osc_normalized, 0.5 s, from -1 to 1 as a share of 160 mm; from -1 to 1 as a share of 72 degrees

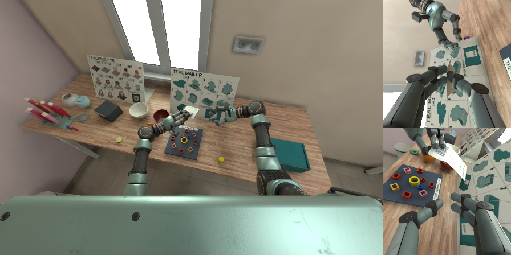R 569 -117 154, 26 79 -56, 95 -10 31, 13, tips 0 -16 145, 12 15 146, -12 14 147. L 550 20 189, 57 -81 -10, -6 8 -99, 0, tips 0 6 145, 12 -7 146, -12 -6 146. Base. Head 0 57. Camera 122 -1 738, 54 0 -84, 0 -100 0

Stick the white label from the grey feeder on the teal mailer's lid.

[0.002, -0.001, -0.001, 0.000, 0.000, 0.000, 0.78, 0.000, 0.000, 0.000, 0.000, 0.000, 0.000, 0.000, 0.000, 0.000, 0.001, 0.000, 0.000, 0.000, 0.000, 0.000, 1.00, 0.000, 0.000, 0.000, 0.000, 0.000, 0.000, 0.000, 0.000, 0.000, -0.355, -0.941, 0.028, 0.000, 0.000]
